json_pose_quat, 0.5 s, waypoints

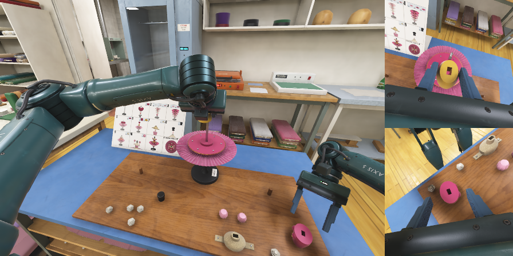R 464 -215 86, -66 28 -70, 39 92 0, 68. L 543 123 337, 76 9 -65, 14 -99 1, 43. Base. Camera 116 28 526, 83 27 -49, 30 -95 0
{"right": {"position": [0.464, -0.215, 0.086], "rotation": [0.378, -0.184, -0.904, -0.076], "gripper": 0.068}, "left": {"position": [0.543, 0.123, 0.337], "rotation": [0.022, -0.906, -0.064, -0.419], "gripper": 0.043}, "base": [0.000, 0.000, 0.000]}

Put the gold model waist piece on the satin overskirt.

{"right": {"position": [0.464, -0.214, 0.086]}, "left": {"position": [0.606, 0.124, 0.331], "gripper": 0.033}}
